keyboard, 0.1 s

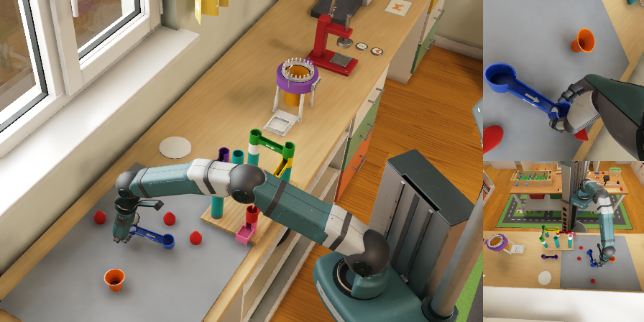R -258 1502 1236, 12 80 59, -49 57 -67, 32, tips 15 20 124, 21 68 125, 4 68 125. Base. Camera 1573, 3 70 72, 100 -5 0

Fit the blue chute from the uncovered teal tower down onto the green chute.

> d4 r12 w17 e4 x14 thumb 0 2 -1
